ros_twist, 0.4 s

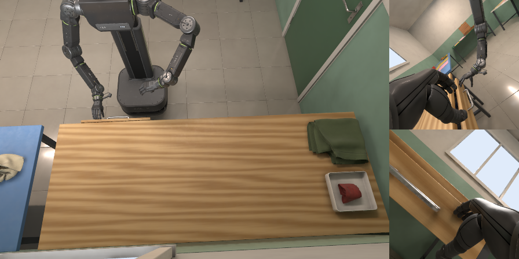R 533 -165 688, 75 6 -66, 66 6 75, 75, tips 13 -4 104, 17 83 105, 4 83 105, -10 83 103, -23 83 88. L 477 181 915, 1 -34 -94, -3 94 -34, 44, tips 12 -11 104, 18 -67 105, 3 -68 105, -11 -68 102, -24 -70 91. Base. Camera 1280 432 2217, -38 2 -92, 5 100 0

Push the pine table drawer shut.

right_twist: {linear: {x: 0.042, y: 0.001, z: 0.002}, angular: {x: 0.00, y: 0.00, z: 0.00}}
right_gripper: {position: 0.077}
right_thumb: {thumb_x: 0.000, thumb_y: 0.000, thumb_z: 0.000}
right_index: {index_x: 0.000, index_y: 0.000, index_z: 0.000}
right_middle: {middle_x: -0.002, middle_y: 0.001, middle_z: -0.001}
right_ring: {ring_x: 0.000, ring_y: -0.001, ring_z: -0.002}
right_little: {little_x: 0.000, little_y: 0.000, little_z: 0.000}
left_twist: {linear: {x: 0.000, y: 0.001, z: 0.000}, angular: {x: 0.00, y: 0.00, z: 0.00}}
left_gripper: {position: 0.044}
left_thumb: {thumb_x: 0.000, thumb_y: 0.000, thumb_z: 0.000}
left_index: {index_x: 0.000, index_y: 0.000, index_z: 0.000}
left_middle: {middle_x: 0.000, middle_y: 0.000, middle_z: 0.000}
left_ring: {ring_x: 0.000, ring_y: 0.000, ring_z: 0.000}
left_little: {little_x: 0.000, little_y: 0.000, little_z: 0.000}
cmd_vel: {linear: {x: 0.000, y: 0.000}, angular: {z: 0.000}}
